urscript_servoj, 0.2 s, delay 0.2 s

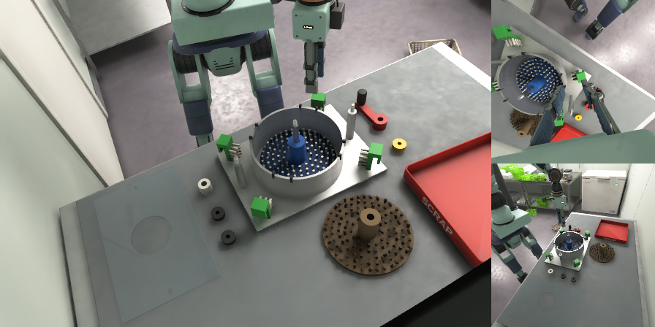R joints -2 20 33 115 -14 49 -22, 394 210 1014, 0 0 -100, -90 44 0, 42. Torso joints 394. Base. Camera 1020 76 1578, -60 -5 -80, 11 98 -14
servoj([-0.0371, 0.3407, 0.5683, 2.0083, -0.2435, 0.8573, -0.3797])
rq_move(178)
set_torso([0.394])
set_base([0.000, 0.000, 0.0000])

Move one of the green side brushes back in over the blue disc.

servoj([-0.0990, 0.3934, 0.5453, 2.0852, -0.2996, 0.7368, -0.3013])
